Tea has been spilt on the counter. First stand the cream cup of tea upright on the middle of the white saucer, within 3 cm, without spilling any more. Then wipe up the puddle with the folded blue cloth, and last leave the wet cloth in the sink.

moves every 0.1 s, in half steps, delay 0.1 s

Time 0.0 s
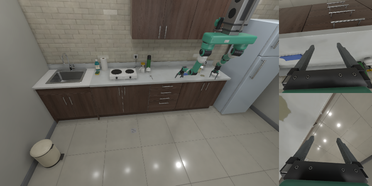C539 R818759693500600501564501423080e803653653 L666758687493588548401500486080e679685601

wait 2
R502502502502506500500
R508504503504516500500
R515508504506528499500
R521510506508538497500
R525514507510550497500
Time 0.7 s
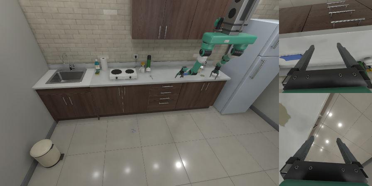C539 R820760694501600504555503416080e803654653 L666758687493588548401500486080e678685601

R531514508512560499500e500542466
R537514506516570500500e499550458
R541512503518580502500e498548454
R544510501520588502500
R544508499525592503500
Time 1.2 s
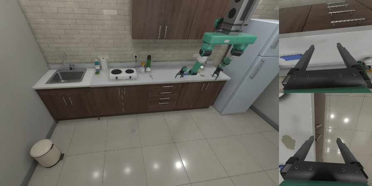C539 R827763695505599513504513401080e804663645 L666758687493588548401500486080e678684601

R546502494527598505500
R545498488529600509500
R546492482532602512500
R544488479534602514500
R541482473536602516500
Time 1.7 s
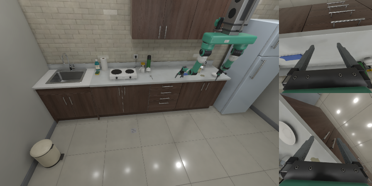C539 R838762693515595527432530433080e802674632 L666758687493588548401500486080e678685601

R537476471536600518500
R532472468538594517500
R528468468536588518500
R524466467536582518500
R522466467535574520500
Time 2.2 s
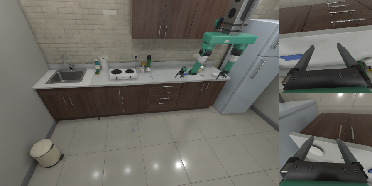C539 R846756686527588538404526508080e796682616 L666758687493588548401500486080e679685601

R516466468534566518500
R515468472530556514500
R509472477526546513500
R508478481522536511500
R504484485515526508500
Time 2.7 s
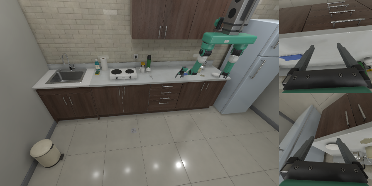C539 R850749679535582544417506556080e790686606 L666758687493588548401500486080e678685601

R503490492509516505500
R503494496504508501500
hold
hold
hold
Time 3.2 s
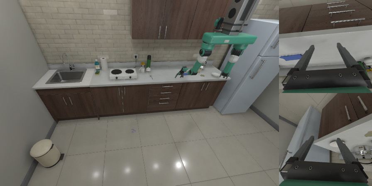C539 R850747678538581545423500564080e789686604 L666758687493588548401500486080e679685601

hold
B500498505
B501494516
B503489529
R500500502 B504484542
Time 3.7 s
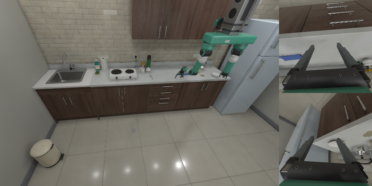C539 R849747681536581546421500562080e789686605 L664758685492588547401500483080e679685600

B505480552
B506477561
B507474569
B508472575
B509471578
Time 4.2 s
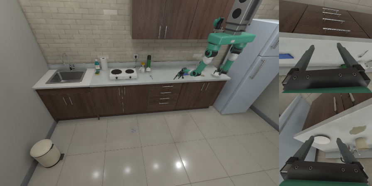C539 R837747710526581553410500544080e794686621 L656758674482588545407500463080e687685594

B509470579
B508470579
B508472576
B507474571
B507476563
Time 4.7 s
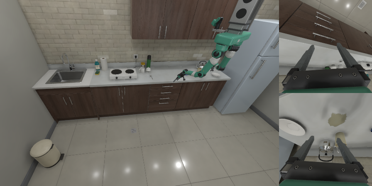C539 R812747742510581558401500517080e796686645 L648758657470588538421500438080e701685589

B505479555
B504484544
B503488533
B502492520
hold
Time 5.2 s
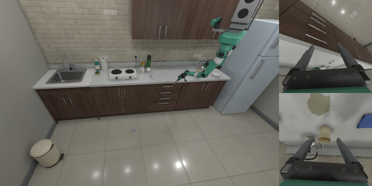C539 R793747757500581559400500500080e794686661 L646758646464588532433500426080e711685588

hold
hold
hold
hold
hold
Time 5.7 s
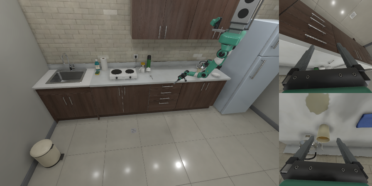C539 R793747758499581559400500499080e793686662 L646758646464588532433500425080e711685588

R500506500 L500506500
R500518500e500518500 L500518500e500518500
R500536500e500536500 L500536500e500536500
R500552500e500550500 L500552500e500550500
R500560500e500550502 L500560500e498550502
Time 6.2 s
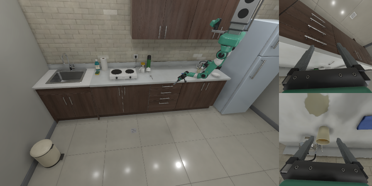C539 R793751758499581559400500499080e793689662 L646762646464588532433500425080e711687588

R500556500e500550502 L500556500e498548502
R500550500e500548500 L500552500e500548500
R500544500e500548500 L500544500e502548500
R500534500e500548498 L500532500e504548498
L500516500
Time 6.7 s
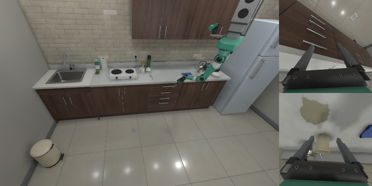C539 R793764758499581559400500499080e793701662 L646775646464588532433500425080e711699589

hold
hold
hold
hold
R503504512
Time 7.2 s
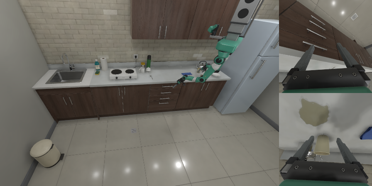C539 R793765758499581559400500499080e793704662 L646776646464588532433500425080e711702588

R507508527500502500500
R512512549
R512514563500504500500
R510514563
R507514556
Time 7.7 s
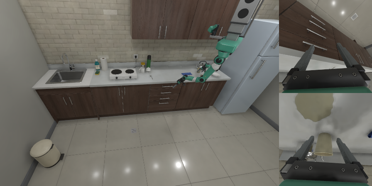C539 R794767767500581559400500501080e794702670 L646776646464588532433500425080e711702588

R504512550
R502512548
R501510544
R500508536
R501504522
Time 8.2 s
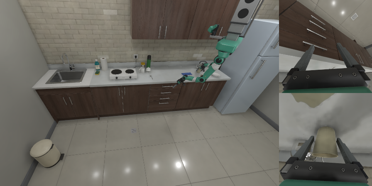C539 R795770779500581559400500501080e794696685 L646776646464588532433500425080e711702588

hold
hold
hold
R500500500500500500496
hold
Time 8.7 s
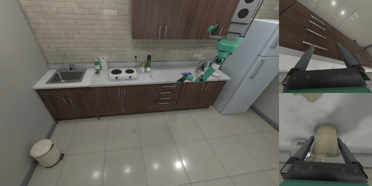C539 R795770781501581559400500501080e794694689 L646776646464588532433500425080e711702588

R500500500500500500496
R500500500
R500500500500500500496
hold
R500500500500500500496
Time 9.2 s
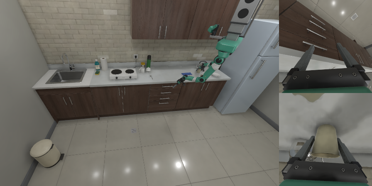C539 R795770781501581559400500501075e794694689 L646776646464588532433500425080e711702588

R500500500500500500496
hold
R500500500500500500496
hold
R500500500500500500496
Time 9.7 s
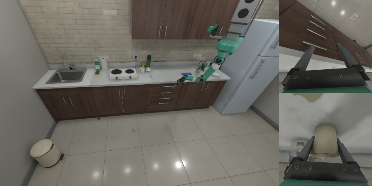C539 R795770781501581559400500501069e794694689 L646776646464588532433500425080e711702588

R500500500500500500505
hold
hold
R504492498500502500500
R512482497
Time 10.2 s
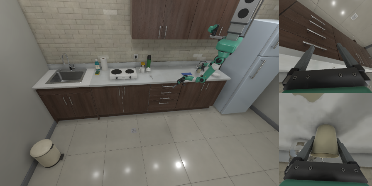C539 R795770781501581559400500501069e794694689 L646776646464588532433500425080e711702588

R527468491500506500500
R542460485500510500500
R562460478500514500500
R577468472500518500500
R595482468500522500500
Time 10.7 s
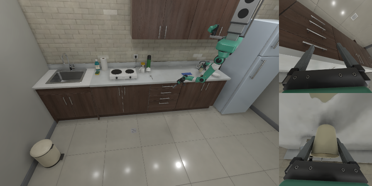C539 R804763777504581559400500508069e796697683 L646776646464588532433500425080e711702588

R606494463500526498500
R612500460500528498500
R612504458500528498500
R612502460500528500500
R612502460500526500500
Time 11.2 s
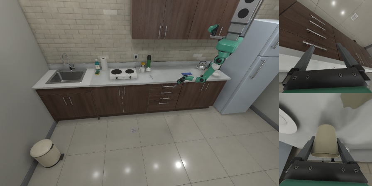C539 R829762769516581556404500528069e801700677 L646776646464588532433500425080e711702588

R612502460500526500500
R612502460500528498500
R612502460500528498500
R610502460500526498500
R598502464500524500500
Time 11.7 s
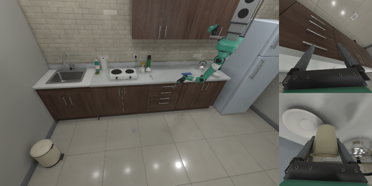C539 R855762760528581552412500548069e808699676 L646776646464588532433500425080e711702588

R583502468498520500500
R560500479498516500500
R538500485500510498500
R519500494
hold
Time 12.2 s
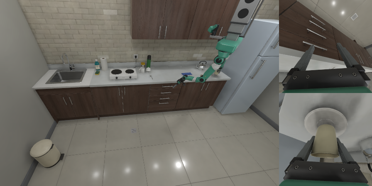C539 R871762754535581548419500559069e814697678 L646776646464588532433500425080e711702588

hold
hold
R500504502
R502510502
R502518504
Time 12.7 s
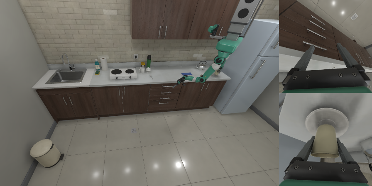C539 R871763754535581547419500559069e815697678 L646776646464588532433500425080e711702588

R502522504
R502522504
R502518502
R500512500
R500508500
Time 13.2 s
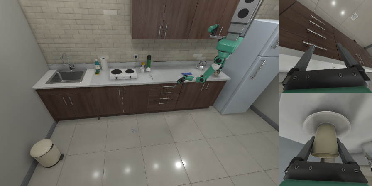C539 R872768755535581548419500559069e816695680 L646776646464588532433500425080e711702588

hold
R500504502
hold
R500504500
hold
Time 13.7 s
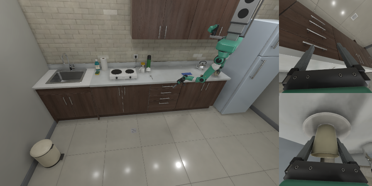C539 R872769755535581548419500559069e817694681 L646776646464588532433500425080e711702588

R500504498
hold
hold
R500504498498500500511
hold
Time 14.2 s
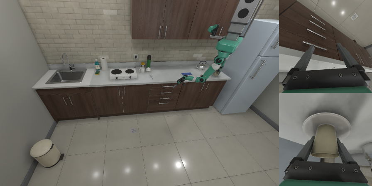C539 R872769755535581548419500559069e817694681 L646776646464588532433500425080e711702588

hold
R500502500
hold
hold
hold
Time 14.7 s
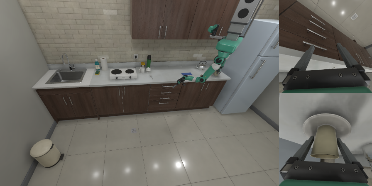C539 R872769755535581547419500559080e817694681 L646776646464588532433500425080e711702588

R491494489502500500500
R481490474
R464484452502500500500
R454476439502500498500
R444472434504500498500
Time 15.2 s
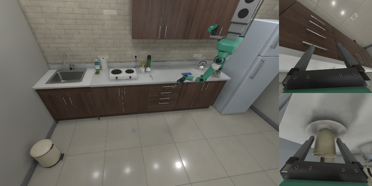C539 R868767749535580548419500559080e813698675 L646776646464588532433500425080e711702588

R436474437504498498500
R418478456506490497500
R400486474506482497500
R383494496504474498500
R372498510502470498500
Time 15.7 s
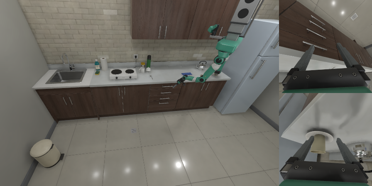C539 R849762738533578553415500553080e798705656 L646776646464588532433500425080e711702588

R367500516500468500500
R367502516500468500500
R367504518500468502500
R365504519500468502500
R365502519500468502500
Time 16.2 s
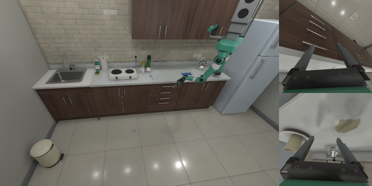C539 R819762741520578559405501531080e793705646 L646776646464588532433500425080e711702588

R365502517500468500500
R365502517500466500500
R365504517500466502500
R365504517500466502500
R365502517500468502500
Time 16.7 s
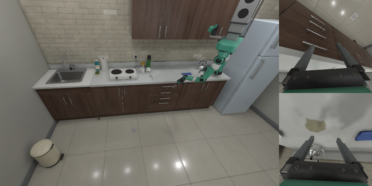C539 R788763744505578563400501507080e794705646 L646776646464588532433500425080e711702588

R363502517500468502500
R363502515500468502500
R363502515500466502500
R365502515498466502500
R367502514496468500500
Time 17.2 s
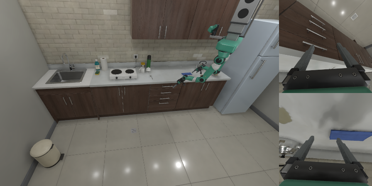C539 R757763747489578562402501482080e791705654 L646776646464588532433500425080e711702588

R375502513494470501500
R400502510494476499500
R432500506496482499500
R464500502
R486500500
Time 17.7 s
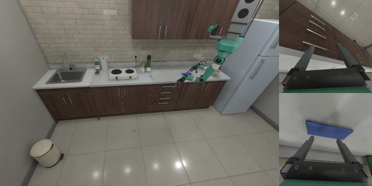C539 R734763750478580556407501463080e782703665 L646776646464588532433500425080e711702588

hold
hold
R495508505498500500500
R489520509
R484532516496498499500
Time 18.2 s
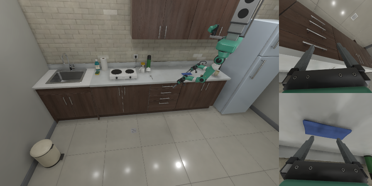C539 R733764750478580555407500463080e781702666 L646776646464588532433500425080e711702588

R482540518496498499500
R484538518
R490532513498500500500
R495526507
R497522506
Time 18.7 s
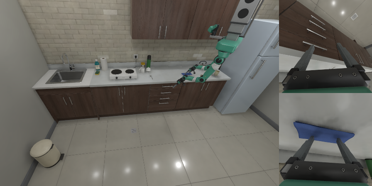C539 R730772754478582553408500462080e776699674 L646776646464588532433500425080e711702588

hold
hold
R501510496498500498500
hold
hold
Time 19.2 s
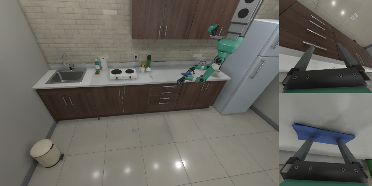C539 R729774755478581554408500462080e774698676 L646776646464588532433500425080e711702588

R503508496498500500490
R503508496498500500490
R503508494498500500490
R503508492498500498490
R503508492498500498490
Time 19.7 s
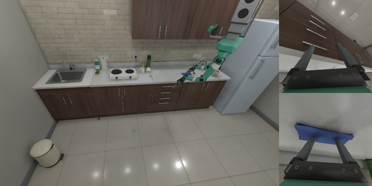C539 R729774755478581554408500462070e775698676 L646776646464588532433500425080e711702588

R505508491498500498490
R505508491498500500490
R505508491498500500490
R505508489498500498490
R505508489498500498490
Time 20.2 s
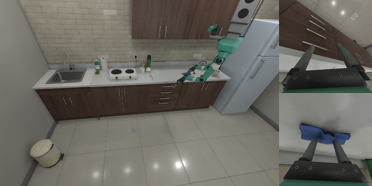C539 R729774754477581554408500462045e775698675 L646776646464588532433500425080e711702588

R503508490498500498490
R503508492498500500490
R503508492498500500490
R505508493498500498490
R503508494498500498490
